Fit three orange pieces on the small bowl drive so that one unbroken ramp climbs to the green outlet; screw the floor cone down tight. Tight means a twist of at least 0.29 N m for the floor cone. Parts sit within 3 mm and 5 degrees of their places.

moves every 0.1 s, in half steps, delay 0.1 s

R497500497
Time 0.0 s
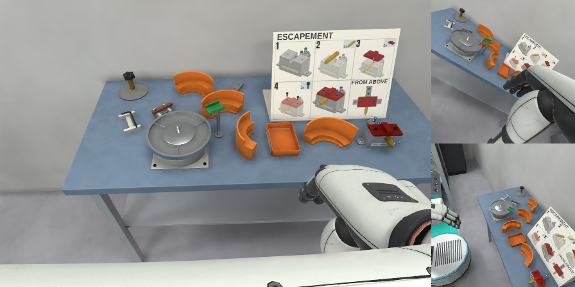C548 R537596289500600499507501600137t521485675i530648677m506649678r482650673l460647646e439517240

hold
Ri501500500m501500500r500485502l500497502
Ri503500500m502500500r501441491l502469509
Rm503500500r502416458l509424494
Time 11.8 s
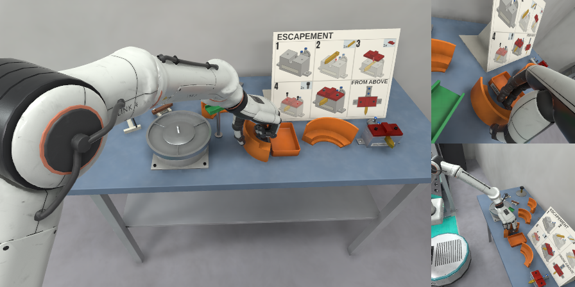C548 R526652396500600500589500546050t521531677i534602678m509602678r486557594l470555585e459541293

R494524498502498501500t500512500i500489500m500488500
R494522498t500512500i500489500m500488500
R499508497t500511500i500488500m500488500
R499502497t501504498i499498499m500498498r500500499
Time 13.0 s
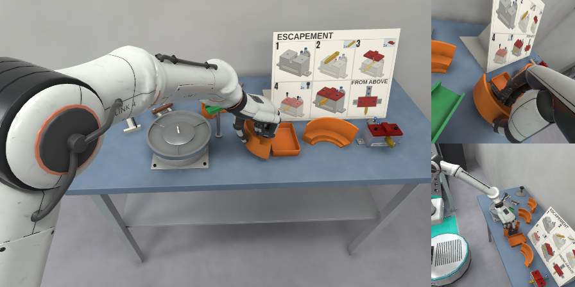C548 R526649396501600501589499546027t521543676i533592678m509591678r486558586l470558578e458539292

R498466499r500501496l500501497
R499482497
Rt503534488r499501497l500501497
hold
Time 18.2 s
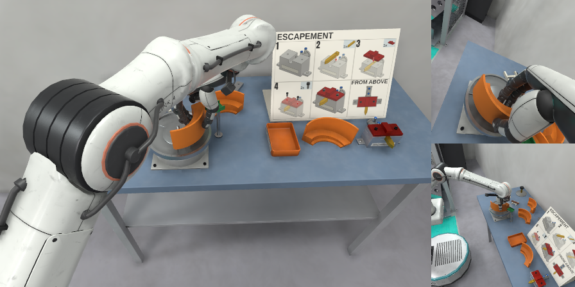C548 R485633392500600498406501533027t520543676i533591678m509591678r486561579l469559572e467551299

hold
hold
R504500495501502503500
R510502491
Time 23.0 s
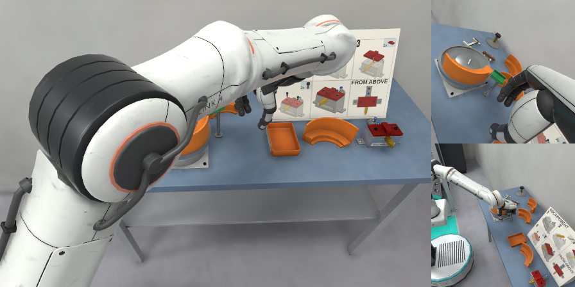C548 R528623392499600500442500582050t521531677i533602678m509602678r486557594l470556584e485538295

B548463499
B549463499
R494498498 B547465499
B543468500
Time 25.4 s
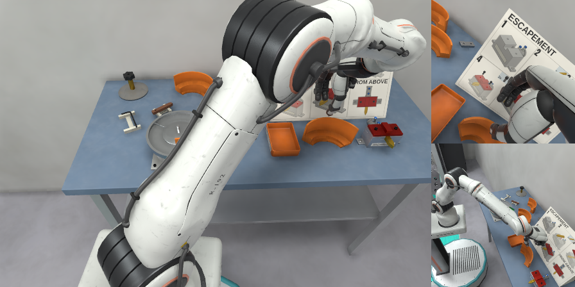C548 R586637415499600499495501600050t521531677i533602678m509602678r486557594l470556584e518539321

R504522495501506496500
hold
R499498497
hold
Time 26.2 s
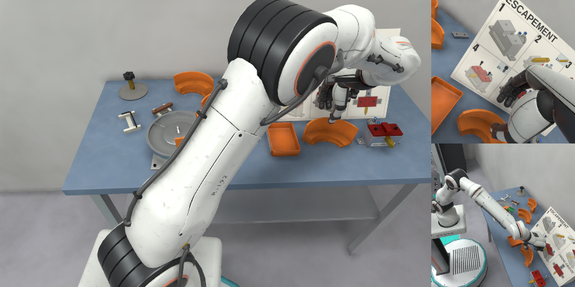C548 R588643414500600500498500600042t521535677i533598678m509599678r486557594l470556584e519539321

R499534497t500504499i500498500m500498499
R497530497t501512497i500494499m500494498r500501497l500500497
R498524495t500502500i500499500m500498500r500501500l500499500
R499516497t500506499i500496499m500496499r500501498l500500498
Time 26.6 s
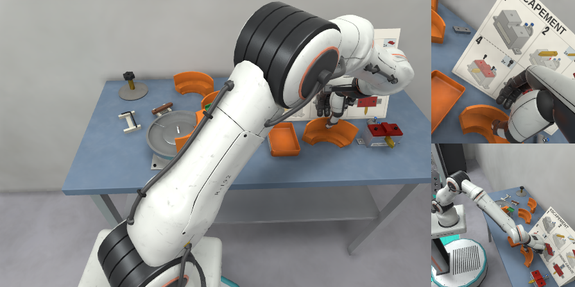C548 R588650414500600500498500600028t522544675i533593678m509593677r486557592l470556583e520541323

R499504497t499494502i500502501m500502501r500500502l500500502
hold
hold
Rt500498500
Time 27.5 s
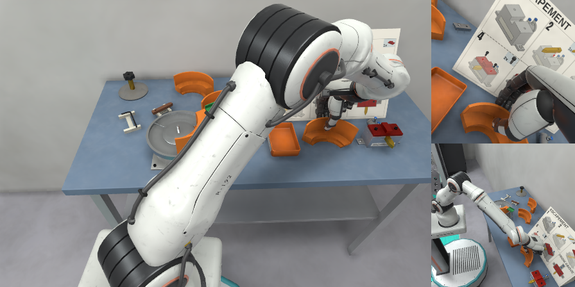C548 R588653414501600499499501600023t521545677i533588679m509589678r486557594l470556585e521542323

Ri500494500m500495500
Rt500505500i500493499m500495500
Rt500505500i500493499m500495500
R498498499501502498500t500505500i500494500m500495500
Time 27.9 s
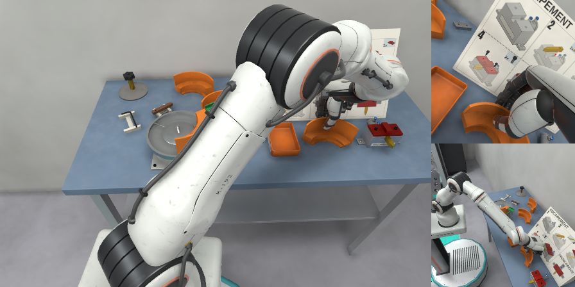C548 R588653414501600499499501600010t521550677i533580678m509583678r486557594l470556585e521542323

Rt500505500i500495500m500495500
R497500497t500505500i500495500m500495500
Rt500505500i500499500m500495500
R497500497t500502499i500498499m500499499
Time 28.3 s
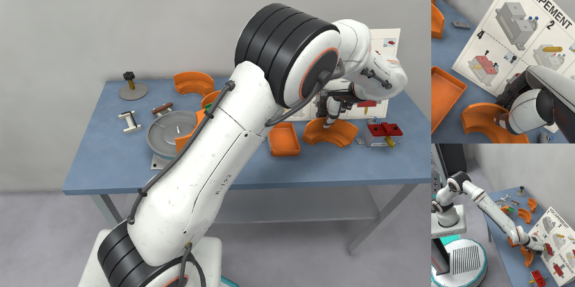C548 R589653414501600499500501600002t521554677i534576679m509578678r486557594l470556585e520542323

Rt501510496i498494497m499496497r500500498l500500498
Rt502519493i497489496m499492496r500500496l500500496
R497500497500498500500t503526490i497486495m499489495r500500496l501500496
Rt503525491r500500496l501501496
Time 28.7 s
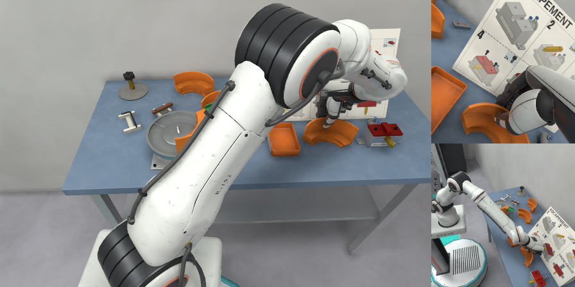C548 R588653414501600499500501600000t521556676i534575678m509576677r486557590l470556581e520542323

R498490499i497487495r500500496l501501496
R498474499r500500496
R499458497r500501496l500501497
R497450497r500501496l500501497
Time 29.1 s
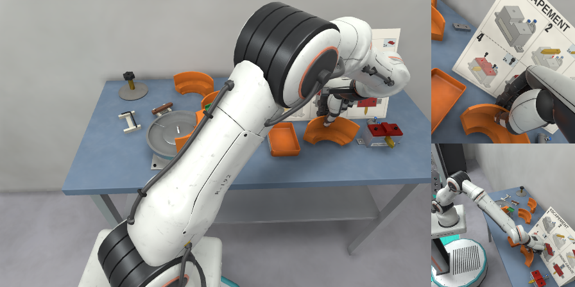C548 R588650414501600499499501600000t521556677i534575678m509576678r486557586l470557577e520541323

R496454499
R498462499r499501496l500501497
R499476497
hold
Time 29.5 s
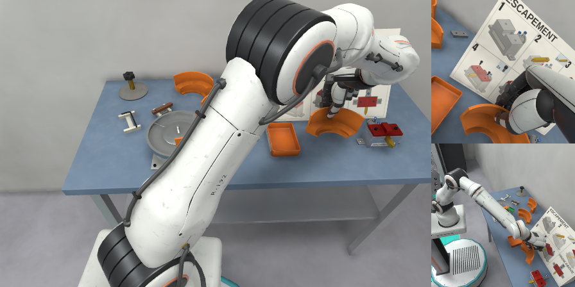C548 R589641414501600499499501600000t521556677i534575678m509576678r486559581l469558573e517538321

Rr500502498l500501499
R496498499
hold
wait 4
R496468499
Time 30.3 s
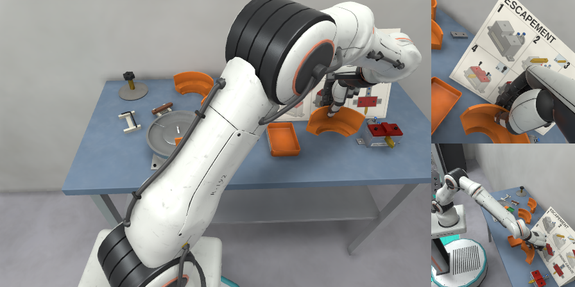C548 R589641414501600499499501600000t521556677i534575678m509576678r486560579l469559572e517538321

R492440497
R480422503500500500500
R461426509
R433436516
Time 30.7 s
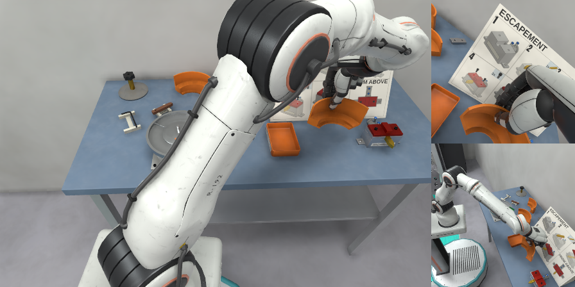C548 R586628415501600500499500600000t521556677i534575678m509576678r486560579l469559572e512534318

R409450518
R396458518
R395464514
R393466509499498502500
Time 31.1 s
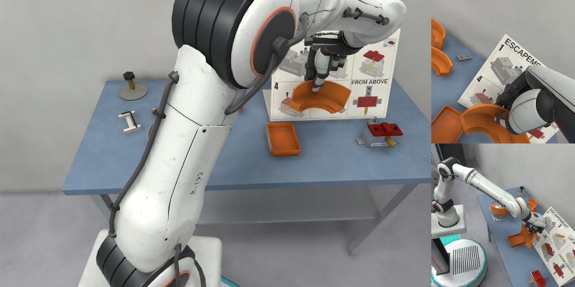C548 R569619419501600499500501600000t521556677i534575678m509576678r486560579l469559572e502528315

R394468507499496502500
R390468505
R392472504
R389476503499498502500
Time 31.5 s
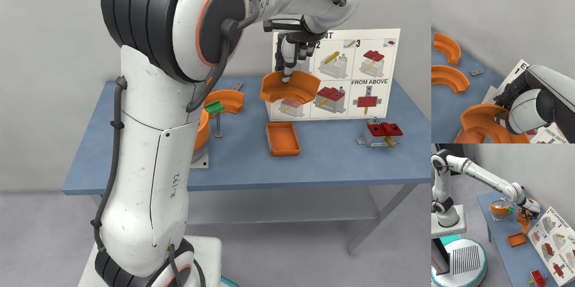C548 R543611421501600499498501600000t521556677i534575678m509576678r486560579l469559572e487521306

R389480503498496499500
R387484502
R387486502499496502500
R387492500499494502500
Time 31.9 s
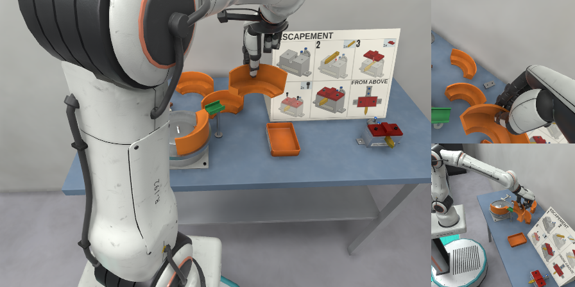C548 R519608422502600499496501600000t521556677i534575678m509576678r486560579l469559572e479518298

R387496500499494502500
R385500501499496502500
R387504502499496502500
R387508500499494502500
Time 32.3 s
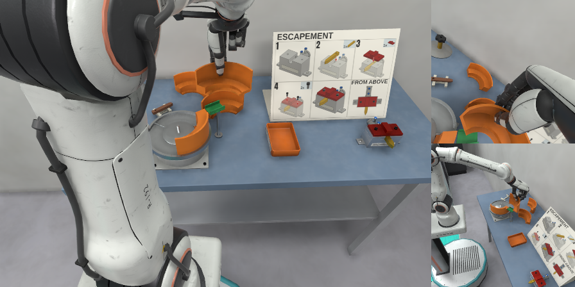C548 R498607423502600499493501600000t521556677i534575678m509576678r486560579l469559572e475518294

R387510500499494502500
R396514499500494500500
R409522499
R432536499501496503500
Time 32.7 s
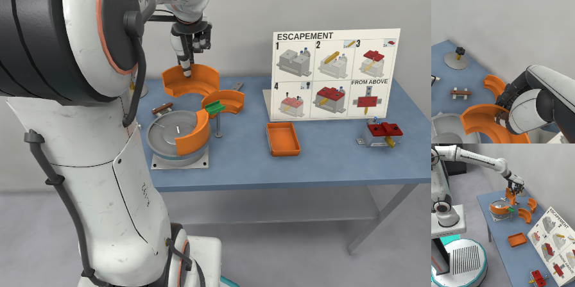C548 R472610424502600499489502599000t521556677i534575678m509576678r486560579l469559572e473517293

R462550499
R484562498
R494564498
R499558496
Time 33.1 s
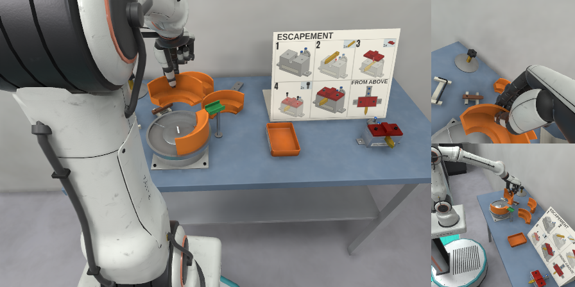C548 R465622424502600499487502599000t521556677i534575678m509576678r486560579l469559572e472518297

R499550496
R499526497
hold
R499498497
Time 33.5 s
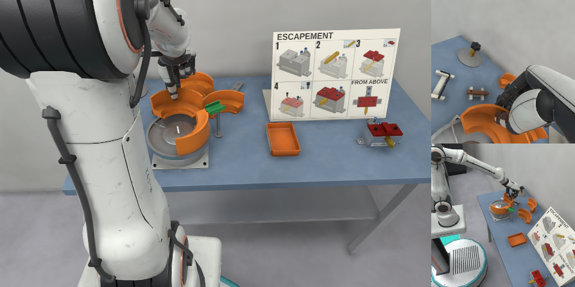C548 R465631424501600499487501599000t521556677i534575678m509576678r486560579l469559572e472518300

hold
hold
hold
R496502486
R496506475499498497500
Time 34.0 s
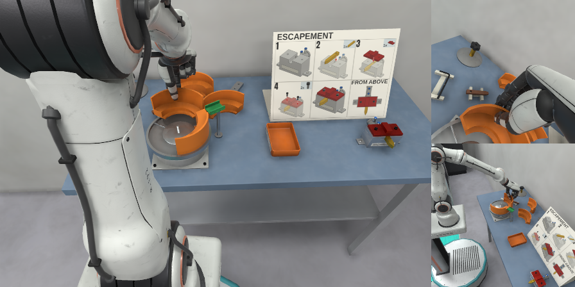C548 R465630424501600499487501599000t521556677i534575678m509576678r486560579l469559572e472518300

R496508475
R496510482
R497508490
R497506497
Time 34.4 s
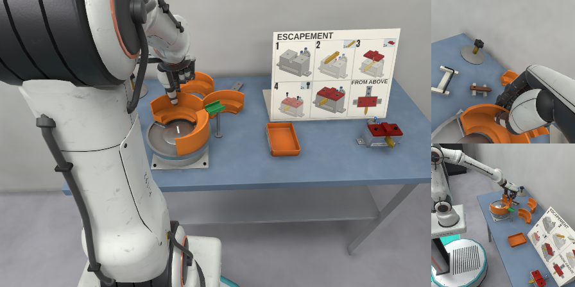C548 R465633419502600499486501599000t521556677i534575678m509576678r486560579l469559572e472518297

R499506497
R499506497
R499506502500502500500
R498506506
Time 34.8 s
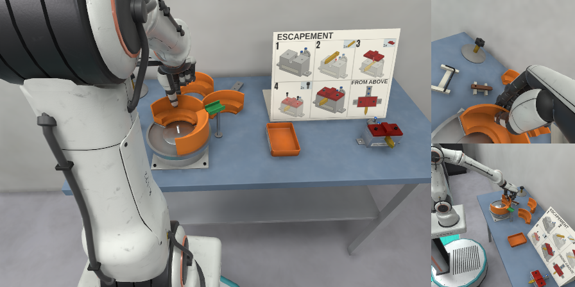C548 R465634419502600499486502599000t521556677i534575678m509576678r486560579l469559572e472518298

R499506504500502500500
R499508497
hold
hold
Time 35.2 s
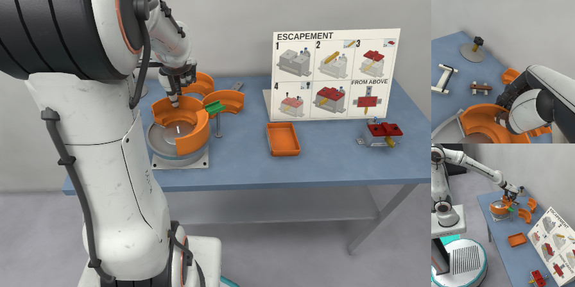C548 R466636420501600499488502599000t521556677i534575678m509576677r486560579l469559572e472518300

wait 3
R495502496
hold
hold
R496502499
hold
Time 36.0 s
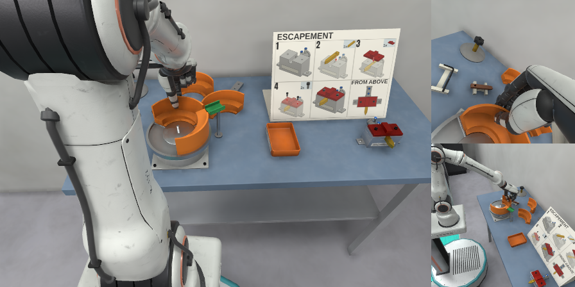C548 R465636420501600499488501599000t521556677i534575678m509576677r486560579l469559572e472518299

R497504497t502518493i497490496m499492496
Rt501506498i499497499m500497499
Rt500499500i500501500m500501500
Rt500499500i500502500
R497500497t500499500i500502500m500502500
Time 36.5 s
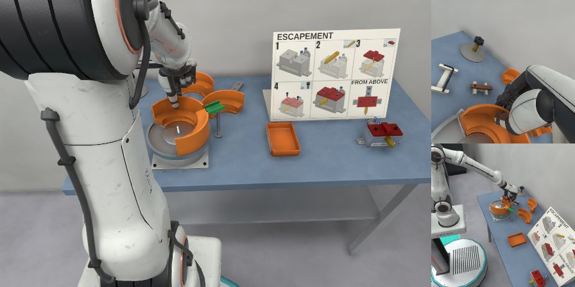C548 R465636420501600499488501599002t521554677i534576678m509577678r486560579l469559572e472518300

R499478497t500498500i500502500m500502500
R500452500t500495500i500507500m500506500r500499502l500499502
R513436507501502498500t501490500i500512500m500511500r500496504
R528438516499504496500t501486500i500516500m500515500r500498509l501497507
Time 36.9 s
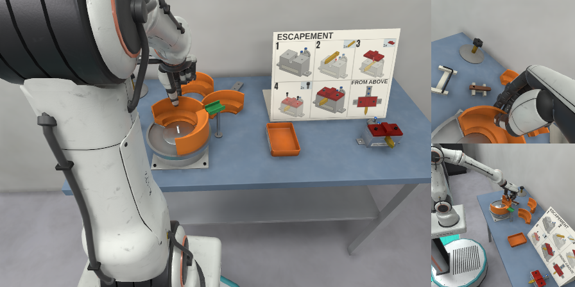C548 R466630420502600499488501599010t521550677i533581678m509582678r486559581l468559573e472518296

R551458531500508494500t500483500i500517500m500517500r500499506l501499504
R569478544501512490500t500482500i500517500m500517500r500500504l501498507
R578496549501514485500t500486500i500514500m500513500r500500503l501499506
R579508547502516484500
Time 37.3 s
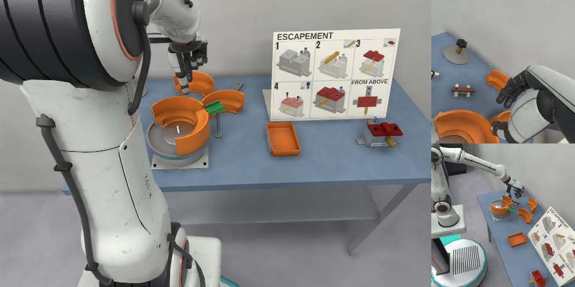C548 R477622427506600499493501600046t521533677i533600678m509601678r486557588l469557579e473518298

R575522546502518482500r500500503
R575532546502520482500r500500503
R571540546501522479500r500500503l500500501
R569546546500522477500
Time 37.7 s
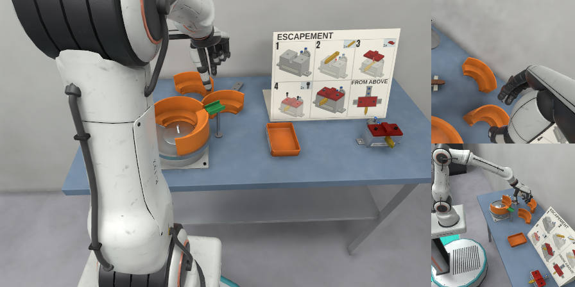C548 R497627438518598497509502600062t521525677i534608678m509608678r486557592l470556584e476522314

R560550540500520477500
R550550533501518479500
R532544522502512484500
R519534513502506488500
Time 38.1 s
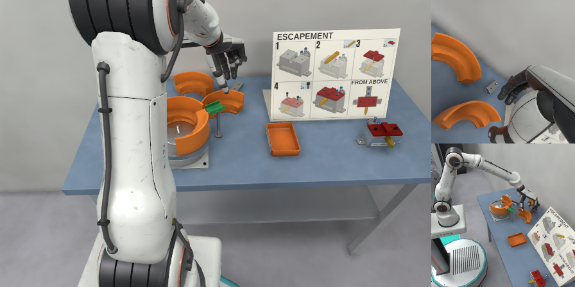C548 R509636446529595492523502597062t521525677i534608678m509608678r486557593l469556585e477527325

R507520505
hold
R496500499501500498500
R496500499
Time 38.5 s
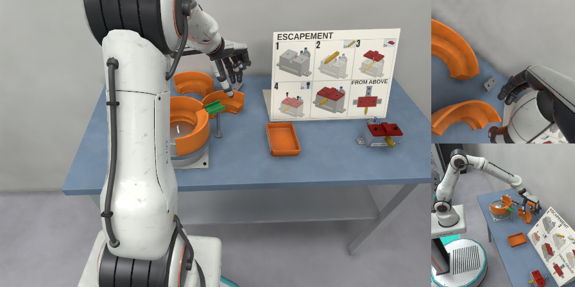C548 R513640448533594491526500597062t521525677i534608678m509608678r486557593l469556585e477529329

hold
R497504497
R497514497
R497526497
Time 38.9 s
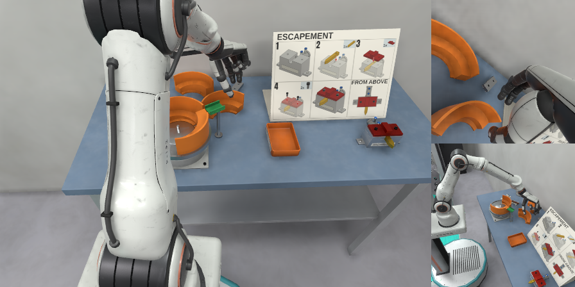C548 R512641448533594491526500597062t521525677i534608678m509608678r486557593l469556585e477529330

R497532497
R497532497
R497530497
R497528497
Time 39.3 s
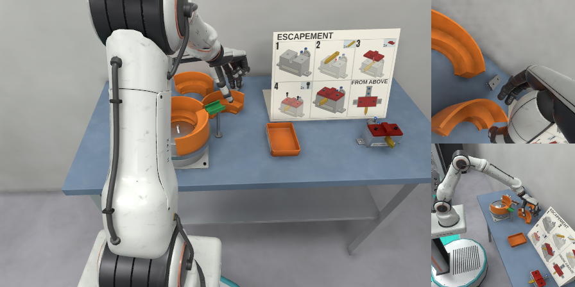C548 R512648448533594491526500597062t521525677i534608678m509608678r486557593l469556585e477531333

R497518497
hold
hold
hold
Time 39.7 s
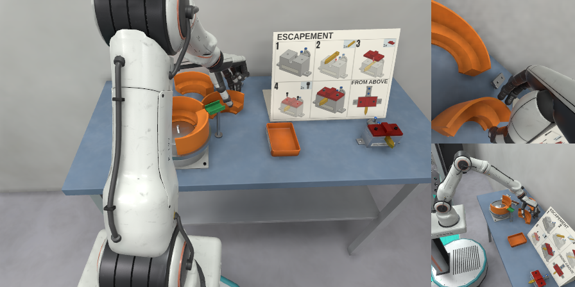C548 R512651448533594491526500597062t521525677i534608678m509608678r486557593l469556585e477532334

hold
hold
R499498497
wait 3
R496522499502502501500t500506500i500494500m500495500
R496542499t500512500i500488500m500489500
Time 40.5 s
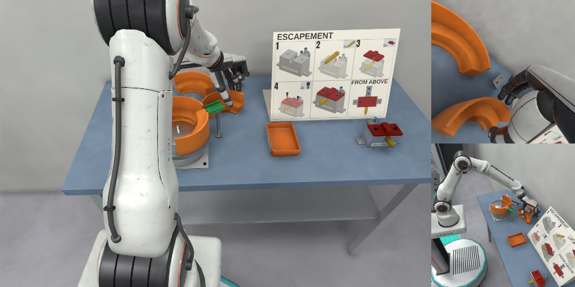C548 R512651448533594491526500597062t521525677i534608678m509608678r486557593l469556585e477532334

R497544497t500512500i500487500m500488500
R497530497t500511500i500487500m500488500
R497516497t500510500i500487500m500488500
Rt500510500i500494500m500489500
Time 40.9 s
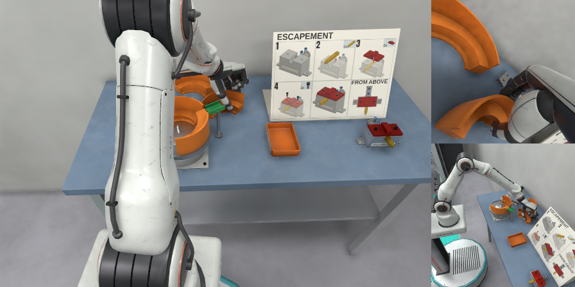C548 R512660448533594491527500596033t522539677i534592678m509593678r486557593l469556585e478535338

R498500499501502498500t500501500i500499499m500499500
Rt501513496i499492497m500496497r500500499l501500498
Rt502526491i498486495m499489494r500500496l501500496
R499498497t504537486i497481494m499483492
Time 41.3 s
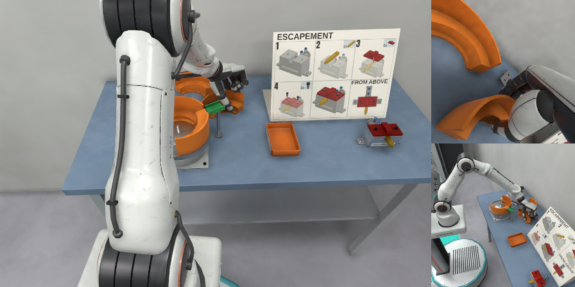C548 R512660448533594491528500596027t521541677i534589678m509590678r486557593l470556584e478535338

R497482497i497481494m499484493r500500496l501501496
R497464497i497480494m499483493r500500496l501501496
R497454497r500500496
R497456497r500501496l500501497
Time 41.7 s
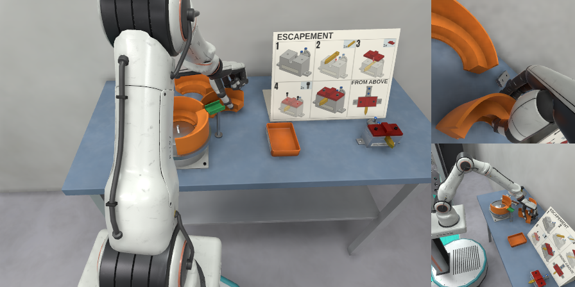C548 R512655448533594491527499596025t521543676i534589678m508589677r486557587l470557578e477533335

R498460499499500502500r499501496l500501497
R498468499
R499480497r499501496l500501497
hold
